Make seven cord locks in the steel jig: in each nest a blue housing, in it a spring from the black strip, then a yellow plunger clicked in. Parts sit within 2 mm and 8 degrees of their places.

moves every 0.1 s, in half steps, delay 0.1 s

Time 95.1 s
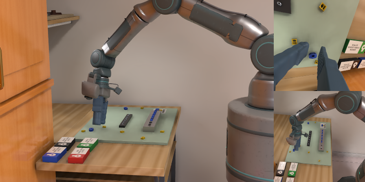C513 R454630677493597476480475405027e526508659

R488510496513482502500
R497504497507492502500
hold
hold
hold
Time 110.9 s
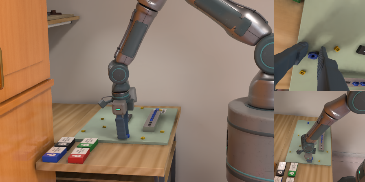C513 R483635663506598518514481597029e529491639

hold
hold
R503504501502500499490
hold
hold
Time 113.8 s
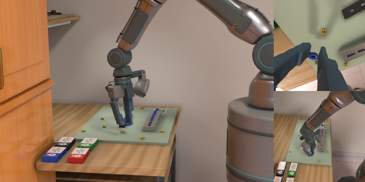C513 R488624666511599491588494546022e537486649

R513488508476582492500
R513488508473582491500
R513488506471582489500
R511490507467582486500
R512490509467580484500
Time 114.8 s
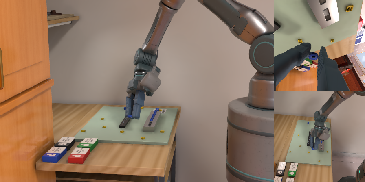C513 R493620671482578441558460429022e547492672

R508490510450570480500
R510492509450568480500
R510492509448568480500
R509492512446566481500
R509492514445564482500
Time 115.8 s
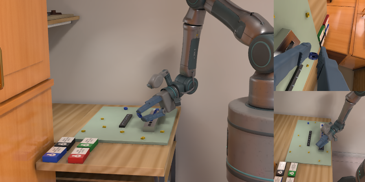C513 R497617678422532445463407499022e560505694

R513498519436558487500
R514500521435558490500
R514502521435558490500
R516504522435558491500
R519506523436558493500
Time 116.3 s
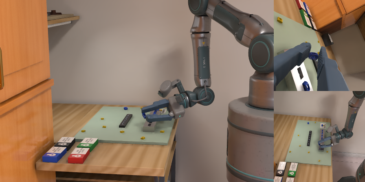C513 R500618684404519479471434569022e563511699

R520510525437560497500
R520514525441560500500
R519516523450554503500
R518514519461544503500
R513514512475530502500
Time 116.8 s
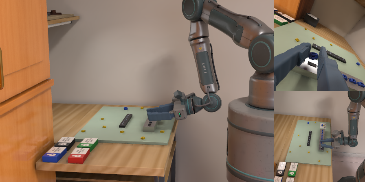C513 R505621691404520520517483597022e556516697

R508510505486518503500
R503506501494508502500
hold
hold
R501496497
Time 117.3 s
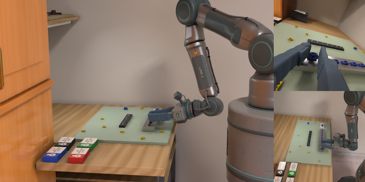C513 R507624694408522532532496595022e551519695

R501496497500500500500
hold
R501500497
R499504498
R499506498
hold
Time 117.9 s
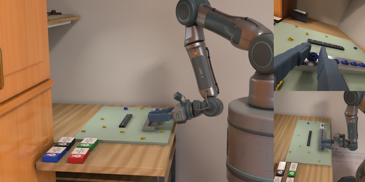C513 R507625694408522532532497595022e551520695

R501500496
hold
R499500498
hold
R499500498
R499500498501502502500
R501500497502502506500
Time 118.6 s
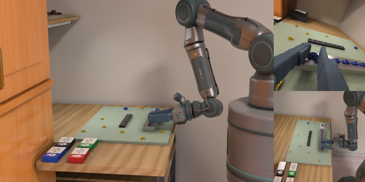C513 R507625694408522532533497594022e550521695

R501502497501500508500
R504502499501500508500
R504502499503500508500
R504502499502500506500
hold
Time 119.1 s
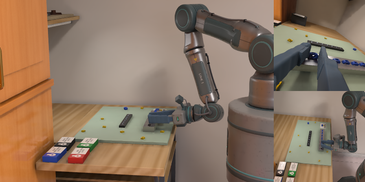C513 R507625694407514533533498594022e550527697

hold
R503496497503502501500
R503492497505504502500
hold
R501498497
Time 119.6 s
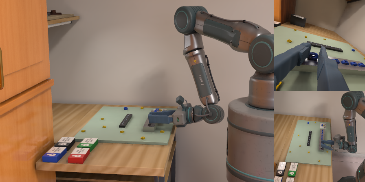C513 R507624694407512534534497594022e550528697

hold
R499500498
R499500498
hold
R499498498
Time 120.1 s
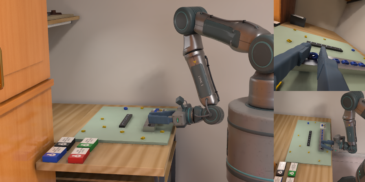C513 R507625694407512535534497594022e549528697

hold
R501500497501500504500
R501500497500500506500
R503500497501500508500
R506498498503500508500
R506498498503500508500
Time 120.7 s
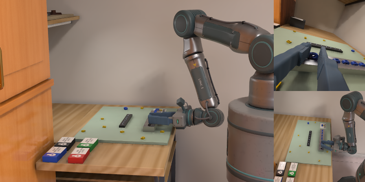C513 R507625694406506535535498594022e549533698

R504498499501500508500
R503498497
R503498497
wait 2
R501498497
R501498497500500500510
hold
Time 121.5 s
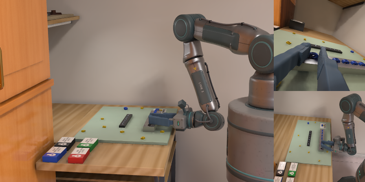C513 R507625694406503535535499594022e549535698

R501498497500500500505
hold
hold
hold
R500496500
R500494500
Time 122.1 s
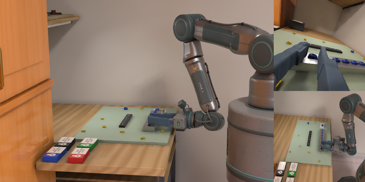C513 R508625694406503535535499594027e549536698

R502492499
R503486497
R501482497
R501486497
hold
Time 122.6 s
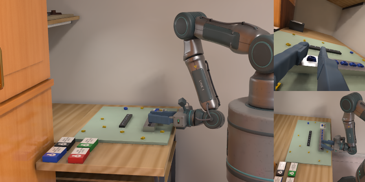C513 R508623694406503535535499594027e549532698

hold
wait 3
R499496496
hold
hold
hold
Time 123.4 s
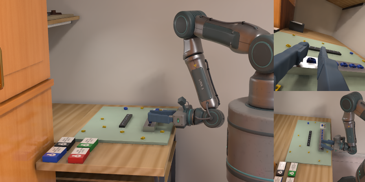C513 R507622694406503535535499594027e549532698

R498500475495494487483
R494502453489488474500
R494500453489488474500
R495500470494492483500
R499504485497496492500
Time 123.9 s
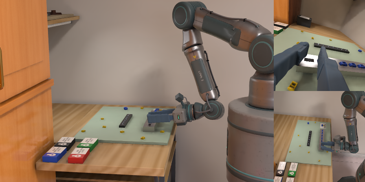C513 R506623686406520528528500596027e548522693

R500506494
R501506497
R501504497
R502502499
hold
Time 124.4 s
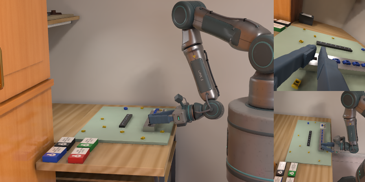C513 R506625685406521527528501596010e547523694

R500498500
R500498500
R502494499
R503488503500500500517
R505484526
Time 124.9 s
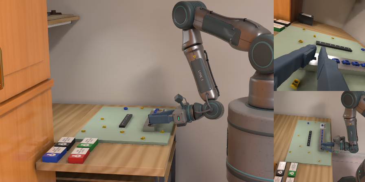C513 R506624686406521527528501596010e548522694

R508484546
R507490538
hold
hold
hold
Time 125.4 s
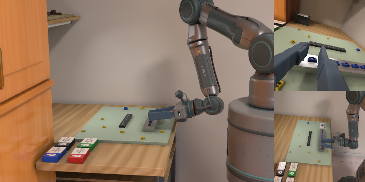C513 R507622693406521527528501596027e554518697

hold
hold
R492482490
R481466483
R475456477
R475456477
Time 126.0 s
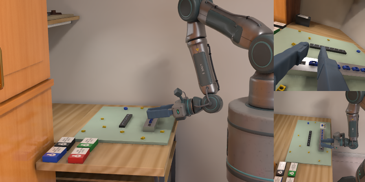C513 R505618691406521527528501596027e551512692

R481464481
R488476490500500500500
R494488496
hold
R501498497
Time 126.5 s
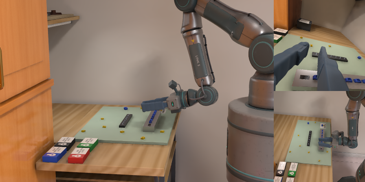C513 R501612688406521527528501596027e549506687

hold
B500499500
B500493500
B501480500
B501466500
B501454500
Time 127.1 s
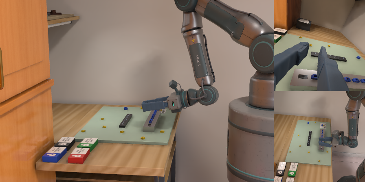C513 R502612691406521527528500596027e550506690

B502445500
B502439500
B502437500
B501439500
B501445499
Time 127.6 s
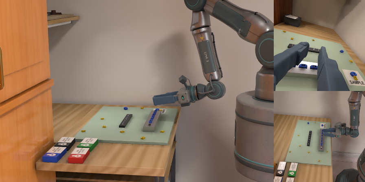C513 R515612721406521527528501596027e565506722

B501454499
B502466500
B501480500
hold
hold
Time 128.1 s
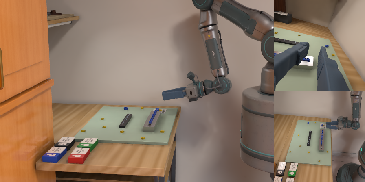C513 R523612738406521527528501596027e571506736

hold
hold
hold
hold
hold
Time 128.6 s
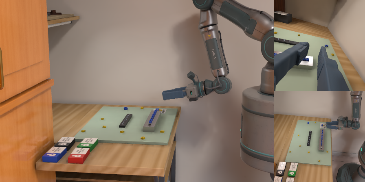C513 R523612738406521527528501596027e571506736

R502490471499492498500
R505482443499482498500
R502474412500466500500
R494472396505450502500
R486476401519434510500
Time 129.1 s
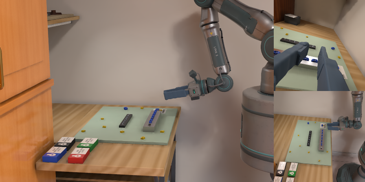C513 R524609727404522515515501599027e572503735

R477482419530424517500
R475490443538424523500
R476494462543426525500
R475500477550430527500
R475504490554432527500
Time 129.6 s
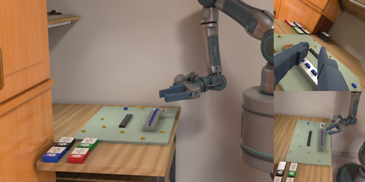C513 R518606709410512458457472586027e576503737

R476508498554434527500
R477510506556438525500
R475514513558440524500
R475516520558440524500
R473518527558440524500
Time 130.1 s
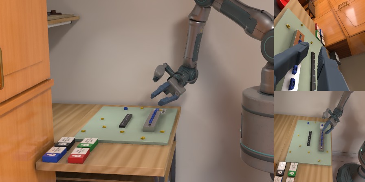C513 R510609710447529420435426517027e570503733

R472522534559440523500
R471524542559440521500
R469526549558440519500
R465528562560440519500
R460532572560440519500
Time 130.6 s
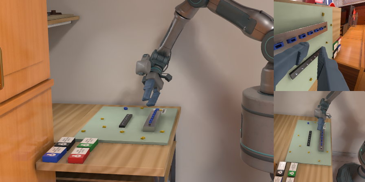C513 R502616722483564425463426444027e562505726

R457536588560440514500
R455538599560442512500
R451538607553450513500
R456538607546460511500
R466534595536474506500
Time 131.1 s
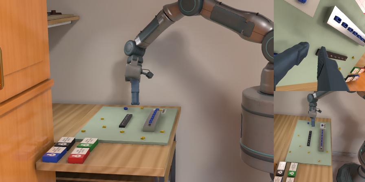C513 R489626747502593463511463408027e554517724

R476526575525486506500
R486518550517494505500
R494510530510498503500
hold
R503500501503500501500
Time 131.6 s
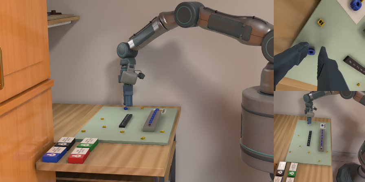C513 R484631762502598480522480404027e552524725

hold
R501498497
hold
hold
R503506497
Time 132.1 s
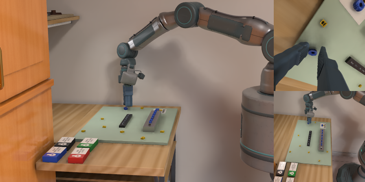C513 R484631763501598481522481404027e552524725

R505516496498500501500
R506518498
R502512499
R501504497
R501502496
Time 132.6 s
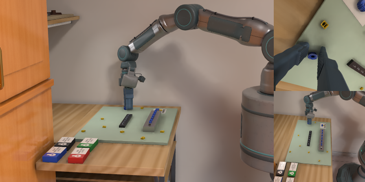C513 R484635763501598480522480404026e552527726

hold
hold
R501502497500498500493
hold
hold
hold
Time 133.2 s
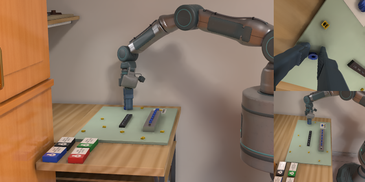C513 R484635763501598481523481404022e551527726

hold
R502498495500500500497
R502492495500500500497
R501484496500500500497
R501474497501500502497
R501472497500500500497
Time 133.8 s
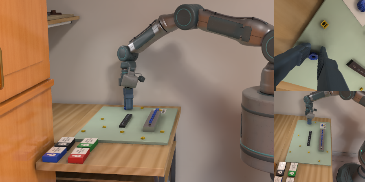C513 R484634763501598480523481405022e552526726

R502476499500500500497
R501488497
hold
R503496497500500500497
R502496499500500500497
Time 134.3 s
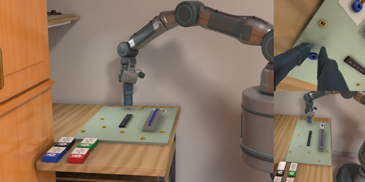C513 R484630763501598480523481405022e552523725

R502496499500500500497
R501498497
R502496495503498501500
R507482483511488500500
R513466470522476501497
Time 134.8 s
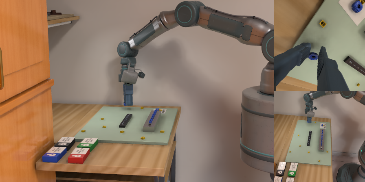C513 R484630763501598482524482405022e552520724

R518458451532462501497
R523460439543450502497
R524464432549442501497
R524468432551440501497
R523476434547444500497
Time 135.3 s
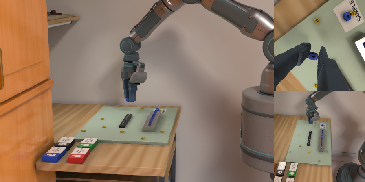C513 R489621749499598518561515422022e556493703

R521480439542450500497
R519484446540454500497
R516486450539454501497
R516488450536456500497
R516490450536456500497
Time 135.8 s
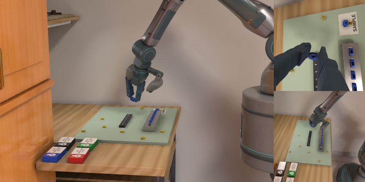C513 R494616733482585549587537467022e558482686

R516492445540454500497
R516492437546448503497
R516494426548442504497
R516496422550438503497
R518500419552436503497
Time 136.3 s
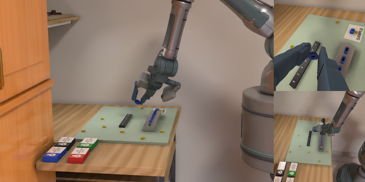C513 R498615719457564564589541519022e555483675

R518504419552436503497
R520510419552438503497
R520518419554438504497
R519522423550442503497
R517526436542450504497
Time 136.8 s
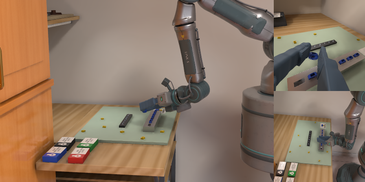C513 R503618694419532548555514583022e539507662

R515524454531464504497
R509522473520478503497
R506514487511488502497
R503506497506494500497
R503500501502498499497
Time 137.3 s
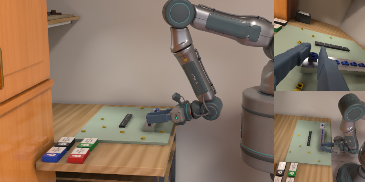C513 R506624685408522533533497594022e534520662

R501498502500500500497
R503498501500500500497
hold
R503496503
R502496506
hold
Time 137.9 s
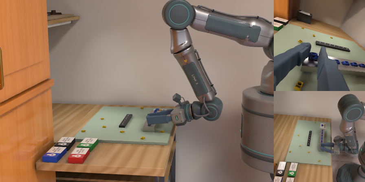C513 R506624685408523532532496595022e534520663

R503498503
R503498501501500502497
hold
hold
hold
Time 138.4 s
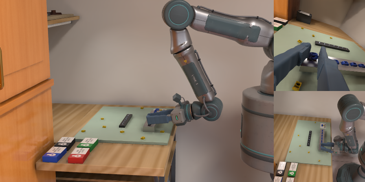C513 R506624685408522532532496595022e533521663

hold
R504502501499502498500
R504504501
R502504499
hold
hold
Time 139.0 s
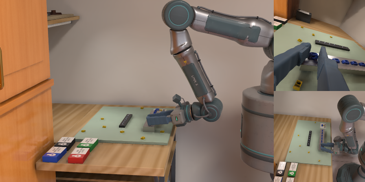C513 R506625685408523533533496594022e533522663

R503500501
R501500502
hold
R501500502499500503500
R503502501500500506500
R504502501501500508500
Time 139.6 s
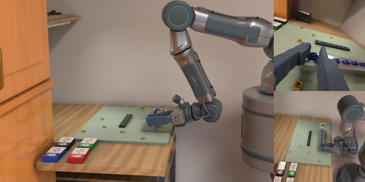C513 R506625685408521533533497594022e533523663

R506502500503500508500
R506502500503500508500
R506502500500500506500
hold
hold
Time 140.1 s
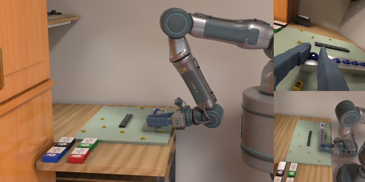C513 R506625685407514533533498594022e531528662

hold
R504498501500500500500
R504494501
R504488501
R500484500499500496500
R492482503498500484500
R484480508495500470500
